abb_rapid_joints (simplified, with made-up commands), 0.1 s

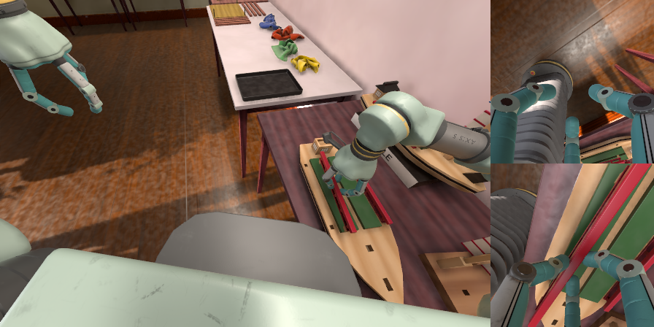R joints 78 50 -77 129 -136 122 -64, 382 -213 137, -1 -1 -100, 18 -98 1, 21, tips 0 -12 147, 18 11 147, -18 11 146. L joints 124 70 -91 109 -130 152 -2, 370 395 358, 0 -1 -100, 96 29 -1, 46, tips 0 31 146, 26 -15 147, -27 -15 147. Torso joints 361. Base. Camera 98 12 586, 58 8 -81, 14 -99 0
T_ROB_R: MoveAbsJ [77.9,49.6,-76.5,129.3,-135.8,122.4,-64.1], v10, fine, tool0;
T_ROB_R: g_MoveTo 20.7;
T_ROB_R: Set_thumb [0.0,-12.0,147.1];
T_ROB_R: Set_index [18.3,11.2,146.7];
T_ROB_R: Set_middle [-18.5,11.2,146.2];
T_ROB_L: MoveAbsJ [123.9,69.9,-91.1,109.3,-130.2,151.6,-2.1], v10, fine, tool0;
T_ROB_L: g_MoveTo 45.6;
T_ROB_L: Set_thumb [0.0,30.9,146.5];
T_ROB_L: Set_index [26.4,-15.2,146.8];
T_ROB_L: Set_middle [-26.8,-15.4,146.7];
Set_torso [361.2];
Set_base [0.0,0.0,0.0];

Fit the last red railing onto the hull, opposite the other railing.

T_ROB_R: MoveAbsJ [75.9,45.5,-78.8,126.9,-138.1,119.3,-65.9], v200, fine, tool0;
T_ROB_R: g_MoveTo 6.0;
T_ROB_R: Set_thumb [0.0,1.7,140.2];
T_ROB_R: Set_index [13.0,0.4,142.5];
T_ROB_R: Set_middle [-13.7,0.4,142.1];
T_ROB_L: MoveAbsJ [124.0,69.9,-91.0,109.4,-130.2,151.7,-2.1], v10, fine, tool0;
T_ROB_L: Set_thumb [0.0,31.2,147.2];
T_ROB_L: Set_index [27.3,-15.5,146.8];
T_ROB_L: Set_middle [-26.4,-15.8,146.8];
Set_base [0.2,0.0,0.0];
